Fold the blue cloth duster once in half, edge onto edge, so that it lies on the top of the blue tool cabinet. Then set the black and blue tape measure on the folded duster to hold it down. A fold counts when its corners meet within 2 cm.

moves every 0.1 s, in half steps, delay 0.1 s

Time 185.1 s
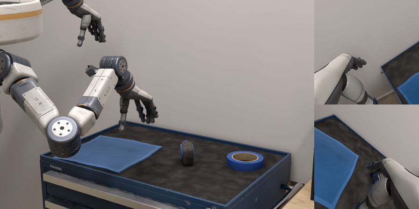C515 R482613630501600500557499582096t515488623i521606624m504606625r487607622l472604602e442600559 L445561702500600500443500418096t515512623i521394624m504394625r487393622l472396602e370540698

hold
R500496500 L500496500
R500486500e500486500 L500486500e500486500
R500474500e500472500 L500474500e500472500
R500462500e500462500 L500462500e500462500
R500452500e503456501 L500452500e501456497
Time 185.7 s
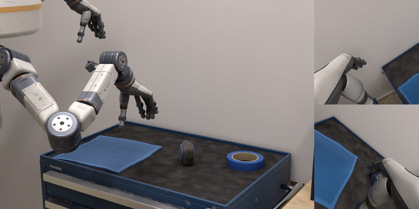C515 R482609630501600500557499582096t515488623i521606624m504606625r487607622l472604602e442597559 L445557702500600500443500418096t515512623i521394624m504394625r487393622l472396602e370537698

R500446500e505452503 L500446500e503452495
R500452500e503456501 L500454500e501456497
R500460500e500460500 L500462500e500460500
R500462500e500460500 L500462500e500460500
R500464500e497462499 L500462500e500462500
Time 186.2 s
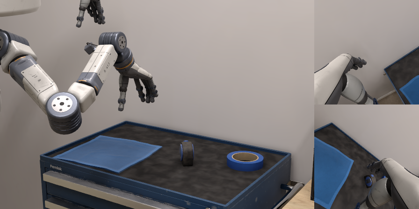C515 R483596630501600500557499582096t515488623i521606624m504606625r487607622l472604602e443585559 L445544702500600500443500418096t515512623i521394624m504394625r487393622l472396602e370525698

R500464500e497462499 L500462500e500462500
R500462500e498462501 L500462500e500460500
R500460500e500460500 L500460500e500460500
R500460500e500460500 L500460500e500460500
R500462500e500460500 L500462500e500460500
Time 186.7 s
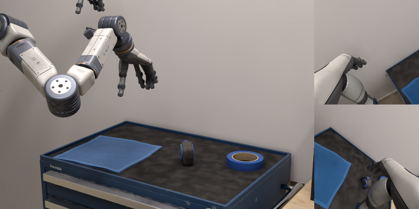C515 R483585630501600500557499582096t515488623i521606624m504606625r487607622l472604602e443574559 L445533702500600500443500418096t515512623i521394624m504394625r487393622l472396602e370514698

R500462500e500462500 L500462500e500462500
R500464500e498462501 L500464500e501464502
R500472500e493464498 L500472500e500466506
R500484500e493478498 L500484500e497478505
R500496500
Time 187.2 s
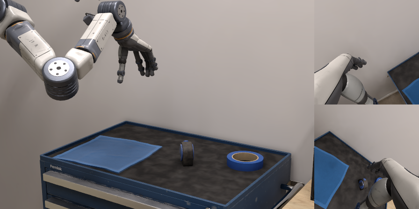C515 R483576630501600500557499582096t515488623i521606624m504606625r487607622l472604602e442564559 L445524702500600501443500418096t515512623i521394624m504394625r487393622l472396602e370504698

hold
hold
hold
hold
R505520515500512500500t500511501i500489501m500488500r500488500l500491504
R510542530500526500500
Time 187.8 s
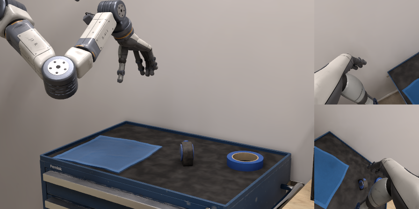C515 R482576630501600500557499582096t515488623i521606624m504606625r487607622l472604602e442563559 L444524702500600500443500418096t515512623i521394624m504394625r487393622l472396602e370503698

R514562544499530498500t500513501i500487501m500488500r500489500l500493504
R518574553501530497500t500512500i500489500m500488500r500489500l501493503
R519582559502530499500t500512500i500489500m500488500r500488500l501482503
R522584560502530499500t500512500i500490500m500488500r500489500l501482502
R522584560501530497500t500511500i500489500m500488500r500488500l500486500
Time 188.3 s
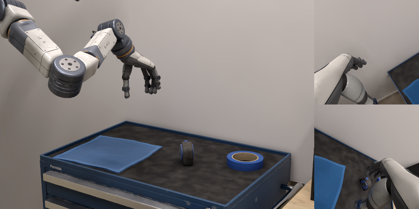C515 R487593642501600500576499564065t515507624i521586626m504587625r488588622l473589609e446563563 L445524702500600501443500418096t515512623i521394624m504394625r487393622l472396602e370503698

R521586563501530497500t500510500i500488500m500488500r500488500l500496500
R521584563502530499500t500509500i500495500m500495500r500495500l500496500
R518584561502530499500t500502500i500495500m500495500r500495500
R518584561501530497500t500503500l500498500
R518586561499530498500t500503499i500495499
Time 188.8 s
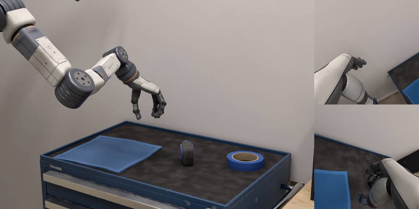C515 R493616658502600501592498540038t515521625i521574626m504573625r488575622l473574609e446576583 L445524702500600501443500418096t515512623i521394624m504394625r487393622l472396602e370503698

R517582558499530498500t501514497i500491498m500496499
R515580552502528499500t500501500i500500499m500500499
R511564539502516499500i500502501m500501500
R506546525
R502526514
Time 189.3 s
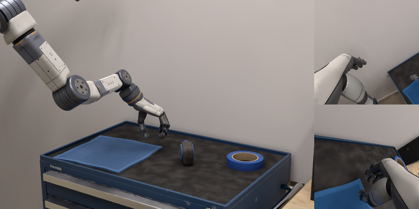C515 R497637672502600500598498517030t515525624i521569625m504570625r488572622l473574609e440584606 L445524702500600501443500418096t515512623i521394624m504394625r487393622l472396602e370503698

hold
hold
hold
R499502498500502500500
R499506496
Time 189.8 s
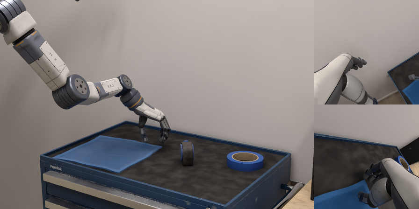C515 R498640674503600501599497517033t515523624i521570626m504571625r488572622l473574609e440584609 L445524702500600500443500418096t515512623i521394624m504394625r487393622l472396602e370503698

R499510496
R499510498
R497510499
R497510499
R499510498
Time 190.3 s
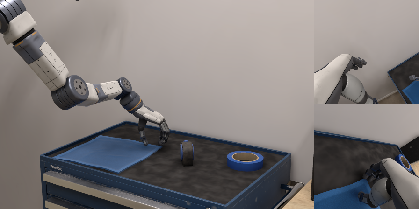C515 R497643673503600501599497516033t515523624i521570626m504571625r488572622l473574609e439584609 L445524702500600500443500418096t515512623i521394624m504394625r487393622l472396602e370503698

R500510500
R500510500
R501510502
R500512500
R500500500i500501499
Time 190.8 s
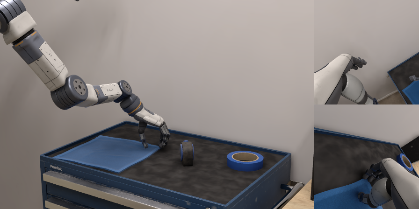C515 R497645674503600501599497516034t514522624i521570626m504571625r488572622l473574609e439584610 L444524702500600501443500418096t515512623i521394624m504394625r487393622l472396602e370503698

hold
hold
hold
Rt501501500
Ri500500501
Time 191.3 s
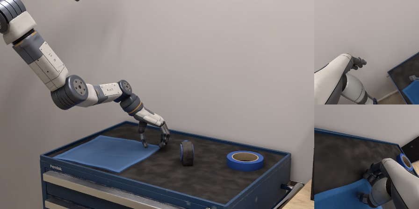C515 R497645673503600501599497516034t515523624i521571625m504571625r488572622l473574609e439584610 L444524702500600500443500418096t515512623i521394624m504394625r487393622l472396602e370503698

R498502501t500505500i500497501m500495500r500495500l500495500
R496504499i500496500
R496506499t500505500i500494500m500495500r500494500l500495500
R496506499t500505500i500494500m500495500r500494500l500495500
R495506497i500495500m500495500r500494500l500495500
R495506497t501505500i500494500m500495500r500494500l500495500
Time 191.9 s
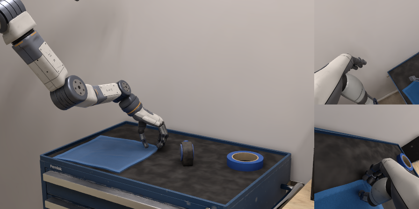C515 R496645674503600501599497516023t514527624i521565626m504565625r488565622l472568609e438585610 L444524702500600500443500418096t515512623i521394624m504394625r487393622l472396602e370503698

R495506497t501505500i500494500m500495500r500494500l500495500
R495506497t501505500i500494500m500495500r500494500l500495500
R493506498t500505500i500494500m500495500r500494500l500495500
R493506498t500505500i500494500m500495500r500494500l500495500
R495506497t500506500i500494500m500495500r500494500l500495500
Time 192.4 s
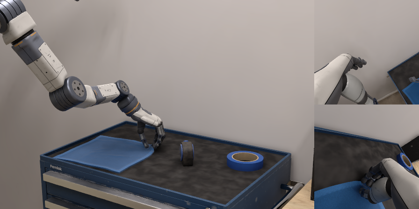C515 R495645673503600501599497516009t515533625i521557626m504557625r487556622l472560609e438585609 L444524702500600500443500418096t515512623i521394624m504394625r487393622l472396602e370503698

R495506497t501506500i500493499m500495500r500494499l500495500
R495506497t501506500i500493499m500495500r500495499l500495500
Rt500507499i500494498m500494499l500495500
Rt500505499m500493499l501495500
R497508497t501513496i499493498m500496498
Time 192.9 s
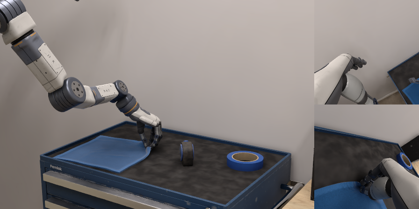C515 R494645673503600501599497516000t515537626i521551626m504552626r487548621l472552609e437586608 L444524702500600500443500418096t515512623i521394624m504394625r487393622l472396602e370503698

Rt503529489i498486494m501493496
Rt505542479i497479489m501489493
Rt506544476i497476488m501488493
hold
R499506498t507533480
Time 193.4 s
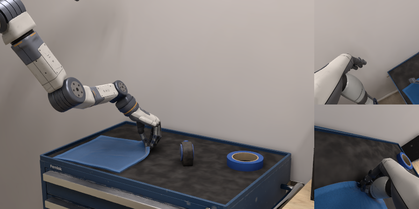C515 R494645673503600501599497516000t513547623i521548625m502548624r487547621l473549609e437586608 L444524702500600500443500418096t515512623i521394624m504394625r487393622l472396602e370503698

Rt507528483
hold
R491502497500492500500
R477494493500478500500
R461484490500470500500
R447474486500466500500
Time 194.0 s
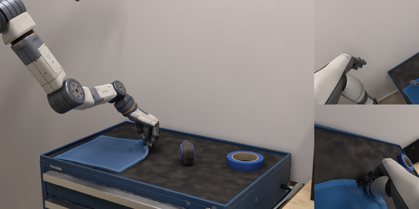C515 R491644672503600501597497524000t513552621i521547624m502548624r487547621l473549609e437586604 L445524702500600500443500418096t515512623i521394624m504394625r487393622l472396602e370503698

R436468483500466500500
R429466481500468500500
R425466478501466502500
R424470473501466502500
R425478466502466499500e505472431
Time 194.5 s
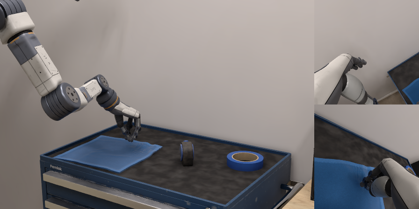C515 R474636668503600502585496553000t513552621i521547624m502548624r487547621l473549609e436585586 L445524702500600500443500418096t515512623i521394624m504394625r487393622l472396602e370503698

R426484461502466499500t502491503i500503500m502502501r500504500l500502500
R427488459501468502500i500503501l500504500
R427490457501468502500t503503499i499497498m502499499
R426490455500466500500t503514493i499490496m501496498
R427488452500466500500t502507496i500493498m500498499
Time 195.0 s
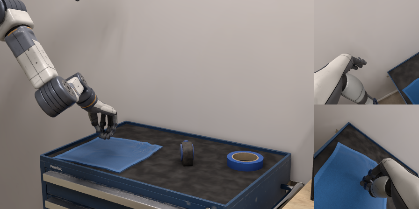C515 R453631657502600504564495577000t513550622i522550625m504549625r487551621l473552609e437576568 L445524702500600500443500418096t515512623i521394624m504394625r487393622l472396602e370503698

R443482447500468500500t500500499i500498500m500499500
R458472438500468500500t499493501i500502501m499501501
R482472445501472502500t499493501i500502501
R504478461501480502500
R518484473498486501500t499496500
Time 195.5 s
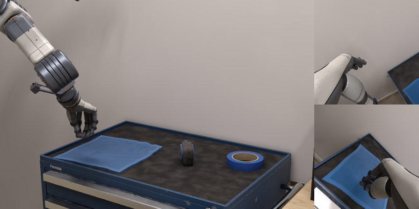C515 R440625642502600506538494592000t514549621i523549625m503549625r487551621l473552609e442556554 L444524702500600500443500418096t515512623i521394624m504394625r487393622l472396602e370503698

R522486476498486501500
R522486478500486500500t498496501i501502501
R527490480500484500500t498496501i501503501m499503502e490472482
R537494486498484501500t498496500e470504474
R544494487500484500500i501503501e470514478
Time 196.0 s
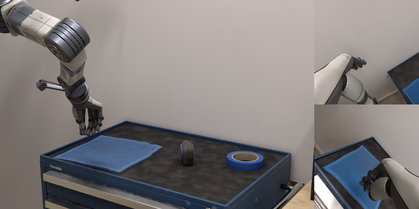C515 R445622636500600505524495597000t514548620i524549625m503548624r487551621l473552609e447540552 L445524702500600500443500418096t515512623i521394624m504394625r487393622l472396602e370503698

R545496489502482499500e483506487
R548500493500480500500e508494504
R552502500500478500500t498498501e528486520
R552504504500478500500t499505499i499496499m500499499e532490527
R539506510502482499500t500519492i498488496m501495497e527496525
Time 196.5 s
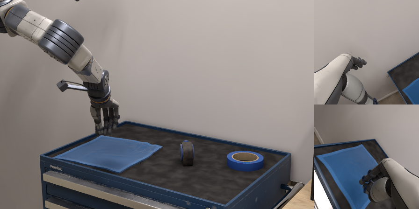C515 R458621634499600506507495600000t512545620i525552626m502551626r487551621l473552609e446540551 L444524702500600500443500418096t515512623i521394624m504394625r487393622l472396602e370503698

R521508512502486499500t503530483i496481491m501491495
R511510515500488500500t502522488i495487494m502492496
R511510515500490500500t500508496i499496498m502494497
R518510511499492498500t500498501i504500499m502496498e515504520
R518510511500492500500t499490505i504505501m502498499e498534507
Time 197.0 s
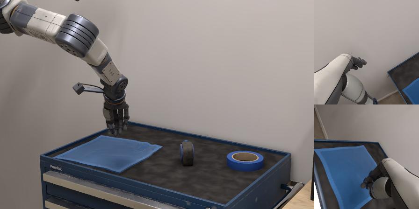C515 R465623638499600506493494600000t511556616i519545623m501552626r487551621l473552609e454538559 L444524702500600500443500418096t515512623i521394624m504394625r487393622l472396602e370503698

R513514519501486502500t497488505i502506501e486562502
R509518528502478499500i501506502e486578515
R510520530502474499500t496489504e487578525
R511526509500484500500i501504502
R512534485i502504502
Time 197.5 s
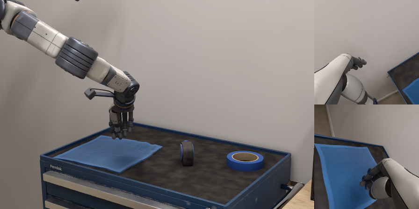C515 R469627643498600506477494597000t513554618i523547623m502552626r487551621l473552609e452554563 L445524702500600500443500418096t515512623i521394624m504394625r487393622l472396602e370503698

R509538470
R505536463502500499500
R497532459
R491528459
R492522463
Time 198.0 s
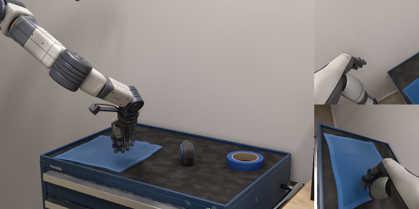C515 R470637635498600507475493597000t513553618i524548624m502551626r487551621l473552609e448559562 L445524702500600500443500418096t515512623i521394624m504394625r487393622l472396602e370503698

R493516473m501499499
R496508487
R499502496t495491503i502503502
hold
hold
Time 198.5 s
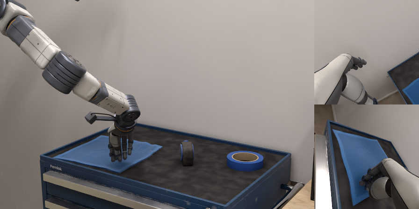C515 R469641629498600507475493597000t514553618i524549625m503551626r487551621l473552609e445560559 L445524702500600500443500418096t515512623i521394624m504394625r487393622l472396602e370503698

R505496509498516501500t495490503i502502501l500501500
R510494518498530501500t495484504i501508502m500505500r500506501l499507501
R513492521498536501500t494473504i502517502m500516501r500512501l498515501
R517490526498536501500t494468503i501524501m500521500r500522501l499519500
R521486533499536498500t499478501i500520501m501512499r500516500l501514499e530470513
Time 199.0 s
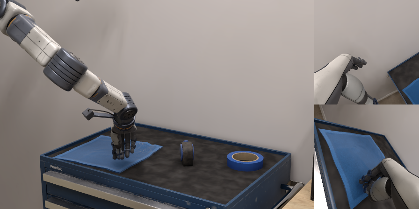C515 R471639632499600506493494600001t511540621i526555627m503556626r487556622l472559610e446557558 L445524702500600500443500418096t515512623i521394624m504394625r487393622l472396602e370503698

R523484539500536500500t502489501i498511499m501509499l501510499
R524484541500536500500t503497501i498505498r500503499
R525484542500538500500t503500501i498501498
R525488542501538502500i497500498
R528492541498538501500t502501500
